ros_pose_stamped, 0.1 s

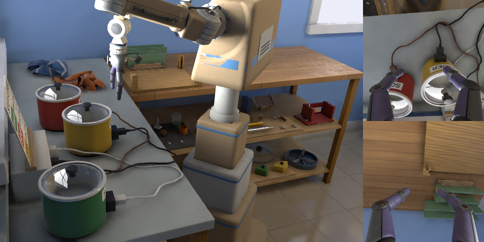R 450 -512 210, 5 -5 -100, 65 76 0, 58, tips 0 -37 146, 0 37 146. L 336 314 182, 5 5 -100, -72 69 0, 84, tips 0 51 146, 0 -50 146. Base. Camera -420 1415 738, 36 -82 -45, -90 -43 6
right_pose: {position: {x: 0.4502, y: -0.5117, z: 0.2101}, orientation: {x: 0.347, y: 0.937, z: -0.013, w: 0.031}}
right_gripper: {position: 0.0579}
right_thumb: {thumb_x: 0.0000, thumb_y: -0.0373, thumb_z: 0.1461}
right_index: {index_x: 0.0000, index_y: 0.0372, index_z: 0.1464}
left_pose: {position: {x: 0.3359, y: 0.3144, z: 0.1818}, orientation: {x: -0.393, y: 0.919, z: 0.014, w: 0.034}}
left_gripper: {position: 0.0843}
left_thumb: {thumb_x: 0.0000, thumb_y: 0.0507, thumb_z: 0.1463}
left_index: {index_x: 0.0000, index_y: -0.0502, index_z: 0.1464}
base: {forward: 0.0000, left: 0.0000, turn_left: 0.000}

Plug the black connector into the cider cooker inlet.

right_pose: {position: {x: 0.4499, y: -0.5122, z: 0.2098}, orientation: {x: 0.347, y: 0.937, z: -0.013, w: 0.031}}
right_gripper: {position: 0.0581}
right_thumb: {thumb_x: 0.0000, thumb_y: -0.0375, thumb_z: 0.1461}
right_index: {index_x: 0.0000, index_y: 0.0370, index_z: 0.1471}
left_pose: {position: {x: 0.3326, y: 0.3139, z: 0.2238}, orientation: {x: -0.393, y: 0.919, z: 0.010, w: 0.025}}
left_gripper: {position: 0.0844}
left_thumb: {thumb_x: 0.0000, thumb_y: 0.0506, thumb_z: 0.1460}
left_index: {index_x: 0.0000, index_y: -0.0506, index_z: 0.1464}
base: {forward: -0.0001, left: 0.0000, turn_left: 0.000}
